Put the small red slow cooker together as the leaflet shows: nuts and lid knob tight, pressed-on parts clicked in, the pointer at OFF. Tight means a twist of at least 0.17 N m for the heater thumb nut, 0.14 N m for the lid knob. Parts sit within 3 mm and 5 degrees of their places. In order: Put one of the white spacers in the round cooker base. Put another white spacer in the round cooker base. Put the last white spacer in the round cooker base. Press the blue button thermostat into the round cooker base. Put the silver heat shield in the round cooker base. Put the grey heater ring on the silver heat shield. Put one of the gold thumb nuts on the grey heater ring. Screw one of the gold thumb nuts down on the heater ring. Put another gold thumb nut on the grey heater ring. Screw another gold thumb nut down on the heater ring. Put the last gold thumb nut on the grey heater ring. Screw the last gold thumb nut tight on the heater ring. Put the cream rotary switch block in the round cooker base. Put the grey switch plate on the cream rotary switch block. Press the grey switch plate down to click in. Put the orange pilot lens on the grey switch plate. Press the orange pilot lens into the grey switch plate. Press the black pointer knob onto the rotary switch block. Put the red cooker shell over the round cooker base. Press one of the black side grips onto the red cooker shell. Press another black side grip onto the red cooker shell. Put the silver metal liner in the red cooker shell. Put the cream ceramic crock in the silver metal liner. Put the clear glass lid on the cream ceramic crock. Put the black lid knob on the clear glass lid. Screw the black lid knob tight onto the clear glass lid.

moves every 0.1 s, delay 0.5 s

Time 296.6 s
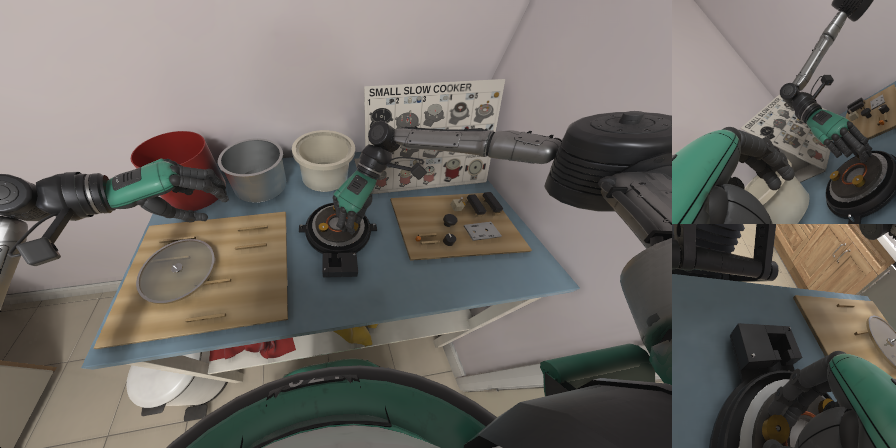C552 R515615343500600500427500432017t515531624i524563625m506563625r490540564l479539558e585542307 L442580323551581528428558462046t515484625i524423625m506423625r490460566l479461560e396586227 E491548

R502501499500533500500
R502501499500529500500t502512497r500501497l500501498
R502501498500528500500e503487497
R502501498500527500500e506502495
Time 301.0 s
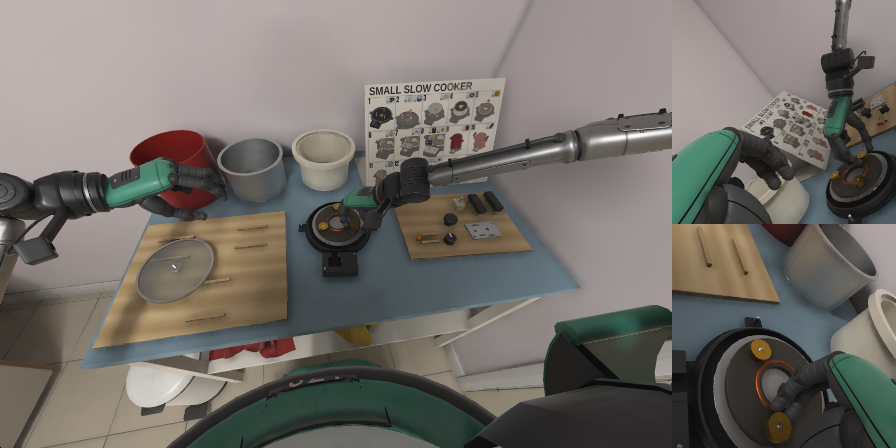C552 R515614342500600500418500557029t515525625i523570626m507569625r490540565l478539559e598520298 L442579323551582528428558462046t515484625i524423625m506423625r490460566l479461560e396586226 E491548

R500500500500471500500e503536499
R500499501500466500500
R499499501500455501500
R499500501499447501500
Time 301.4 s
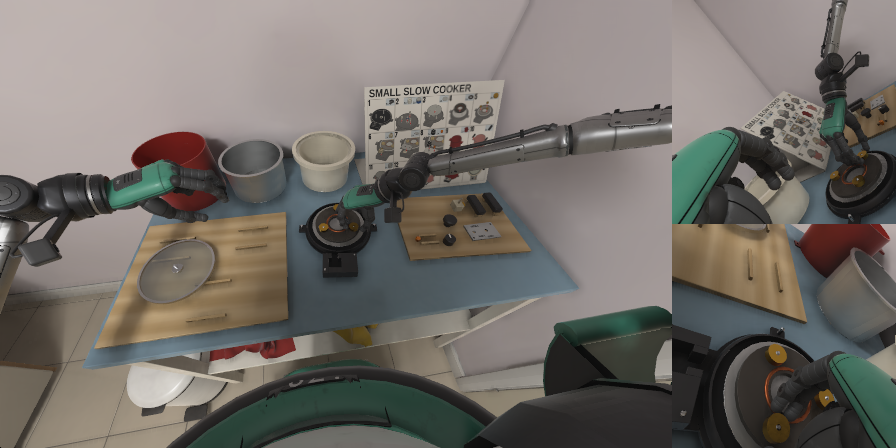C552 R515615343500600500404500529029t515525625i523569626m507569625r490540566l479539559e600527299 L442580323551582528428558462046t515484625i524423625m506423625r490460566l479461560e396586227 E491548

R499500501499445500500
R499499501500455500500e461504519
R499500500500476500500
hold
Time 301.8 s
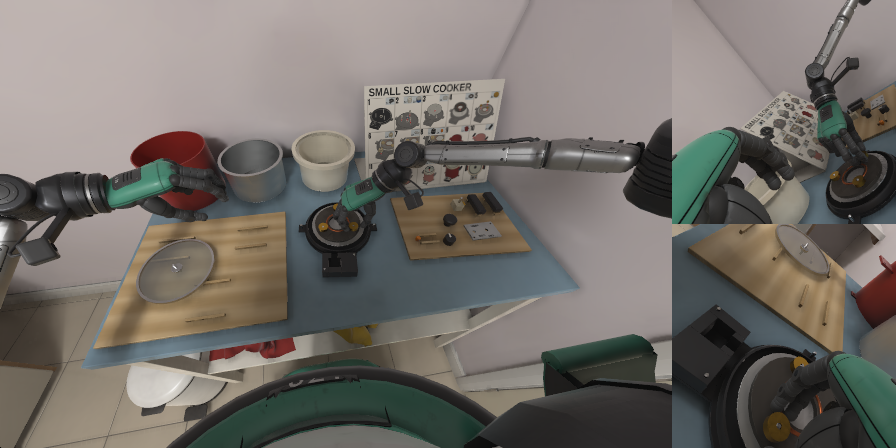C552 R515615343500600501403501476029t515525625i523569626m507569625r490540566l479539559e596539301 L442580323551582528428558462046t515484625i524423625m506423625r490460566l479461560e396586227 E491548

hold
hold
hold
Rt500504500i500497500m500498501
